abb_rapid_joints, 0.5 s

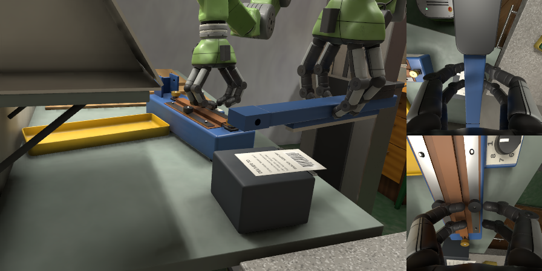R joints -32 13 33 64 140 132 -13, 495 101 75, 0 17 -99, -100 3 0, 28, tips 18 -22 131, 18 22 131, -18 21 130, -18 -21 131. L joints 26 -7 80 40 119 149 2, 483 396 160, 0 0 -100, 1 100 0, 29, tips 19 22 146, 18 -22 146, -18 -22 146, -18 22 146. Torso joints 830. Base. Camera 926 731 292, -50 -79 -35, -85 52 5
T_ROB_R: MoveAbsJ [-31.7,13.1,33.0,64.1,140.0,132.1,-12.6], vmax, fine, tool0;
T_ROB_R: g_MoveTo 28.3;
T_ROB_R: Set_thumb [18.1,-22.0,130.9];
T_ROB_R: Set_index [18.4,22.3,130.8];
T_ROB_R: Set_middle [-18.4,21.3,130.4];
T_ROB_R: Set_ring [-18.4,-21.3,130.6];
T_ROB_L: MoveAbsJ [26.2,-7.0,80.0,40.4,118.8,149.4,2.1], vmax, fine, tool0;
T_ROB_L: g_MoveTo 28.8;
T_ROB_L: Set_thumb [18.5,22.4,145.9];
T_ROB_L: Set_index [18.4,-22.4,145.5];
T_ROB_L: Set_middle [-18.4,-22.5,145.6];
T_ROB_L: Set_ring [-18.4,22.4,145.9];
Set_torso [830.1];
Set_base [0.0,0.0,0.0];

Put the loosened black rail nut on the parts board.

T_ROB_R: MoveAbsJ [-34.9,14.0,25.9,73.0,130.7,129.4,57.9], vmax, fine, tool0;
T_ROB_R: g_MoveTo 28.0;
T_ROB_R: Set_thumb [18.2,-21.8,130.9];
T_ROB_R: Set_index [18.4,22.3,130.7];
T_ROB_R: Set_middle [-18.4,21.2,130.5];
T_ROB_R: Set_ring [-18.4,-21.2,130.7];
T_ROB_L: MoveAbsJ [26.2,-7.0,80.3,40.3,118.7,149.5,2.0], vmax, fine, tool0;
T_ROB_L: g_MoveTo 14.2;
T_ROB_L: Set_thumb [18.5,-9.8,130.7];
T_ROB_L: Set_index [19.4,24.4,114.7];
T_ROB_L: Set_middle [-17.4,23.3,115.7];
T_ROB_L: Set_ring [-17.4,-22.7,119.8];
Set_base [0.1,0.0,0.0];
